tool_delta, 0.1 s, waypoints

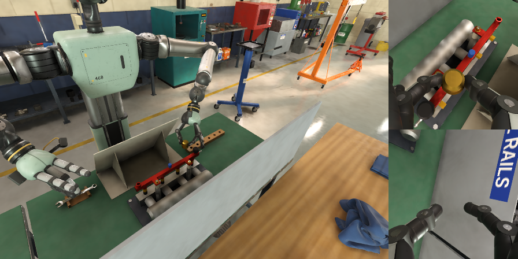R -310 480 318, 71 67 -23, 61 -74 -27, 29, tips 0 -24 145, 23 102 130, 0 23 147, -23 102 130. L -9 604 679, -19 68 -70, -97 -1 26, 23, tips 0 21 144, 23 -85 142, 0 -20 146, -23 -77 145. Base. Camera 833, 3 61 79, 100 -5 0

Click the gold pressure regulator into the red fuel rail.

R501500500502500501501t500500500i500500500m500499500r500500500 L549530548501500500486t500482493i500500500m500528488r500500500 B500500500
